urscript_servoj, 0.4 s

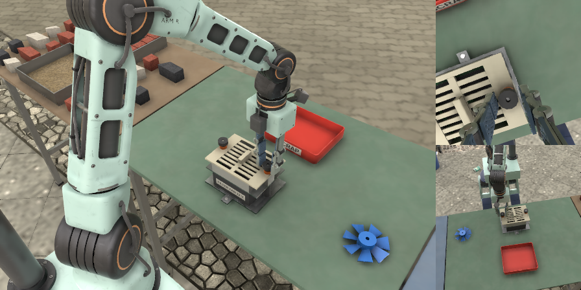R joints -23 21 -31 111 14 51 170, 466 -23 132, 0 0 -100, -9 -100 0, 35. Torso joints 327. Base. Camera -88 -404 812, 52 52 -68, 67 -74 -6
servoj([-0.4073, 0.3717, -0.5490, 1.9453, 0.2470, 0.8946, 2.9638])
rq_move(191)
set_torso([0.327])
set_base([0.000, 0.000, 0.0000])

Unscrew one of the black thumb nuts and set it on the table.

servoj([-0.4067, 0.3722, -0.5469, 1.9441, 0.2467, 0.8949, 2.9599])
rq_move(224)
